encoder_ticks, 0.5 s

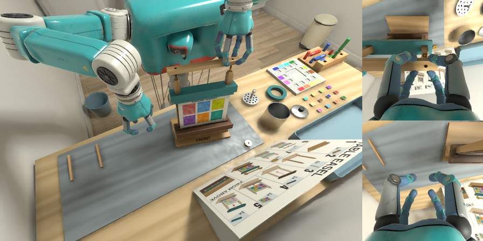R joints 105 71 -85 97 111 -91 12, 476 -291 225, 0 -1 -100, 82 57 -1, 38, tips 0 -26 123, 26 0 123, 0 26 123, -26 0 123. L joints 118 34 -68 85 -73 99 -156, 432 10 333, 19 -3 -98, -56 82 -13, 33, tips 0 24 122, 24 0 122, 0 -23 122, -22 0 123. Torso joints 372. Base. Camera 772 -273 646, -52 19 -83, 37 93 -2
3245,2853,1076,3147,3310,1009,2184,38,0,-26,123,26,0,123,0,26,123,-26,0,123,3394,2431,1275,3012,1217,3172,278,33,0,24,122,24,0,122,0,-23,122,-22,0,123,372,0,0,2048

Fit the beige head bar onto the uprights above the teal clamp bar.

3245,2853,1076,3148,3310,1009,2184,38,0,-26,123,26,0,123,0,26,123,-26,0,123,3378,2433,1270,3038,1207,3156,294,19,0,1,109,-11,1,99,2,11,99,12,1,100,372,0,0,2048
